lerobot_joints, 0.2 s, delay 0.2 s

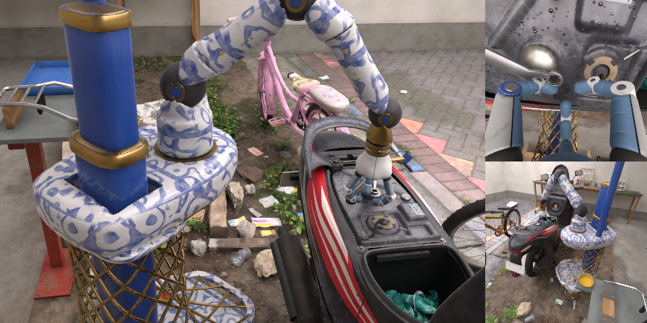R joints 65 43 5 102 2 36 92, 305 -402 30, 6 4 -100, -90 -43 -7, 28, tips 0 -22 132, 19 11 133, -20 11 133. Torso joints 481. Base. Camera -696 -800 705, 68 55 -49, 64 -77 3
{"j1.pos": 64.6, "j2.pos": 43.0, "j3.pos": 4.8, "j4.pos": 101.7, "j5.pos": 1.6, "j6.pos": 35.9, "j7.pos": 91.8, "grip.pos": 20, "thumb_x.pos": 0.0, "thumb_y.pos": -21.9, "thumb_z.pos": 132.0, "index_x.pos": 19.2, "index_y.pos": 11.1, "index_z.pos": 132.6, "middle_x.pos": -19.9, "middle_y.pos": 11.1, "middle_z.pos": 132.7, "t1.pos": 480.8, "forward.pos": 0.0, "left.pos": 0.0, "turn_left.pos": 0.0}

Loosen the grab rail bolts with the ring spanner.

{"j1.pos": 64.8, "j2.pos": 43.5, "j3.pos": 4.9, "j4.pos": 100.6, "j5.pos": 1.7, "j6.pos": 36.4, "j7.pos": 91.4, "grip.pos": 20, "thumb_x.pos": 0.0, "thumb_y.pos": -22.1, "thumb_z.pos": 132.4, "index_x.pos": 19.1, "index_y.pos": 11.1, "index_z.pos": 132.8, "middle_x.pos": -20.0, "middle_y.pos": 11.0, "middle_z.pos": 132.7, "t1.pos": 480.9, "forward.pos": -0.1, "left.pos": 0.0, "turn_left.pos": 0.0}
